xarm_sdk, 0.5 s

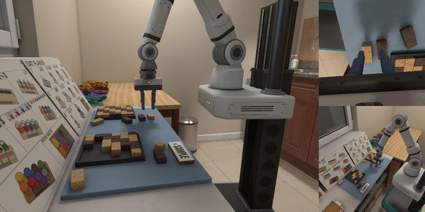R 425 89 72, 0 0 -100, 99 16 0, 31. Camera 431 945 278, -6 -97 -23, -100 6 1
arm.set_servo_cartesian([424.8, 89.2, 71.5, -179.9, -0.2, 99.1])
arm.set_gripper_position(242)

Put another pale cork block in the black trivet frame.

arm.set_servo_cartesian([412.9, 69.3, 52.1, -179.7, 0.1, 99.1])
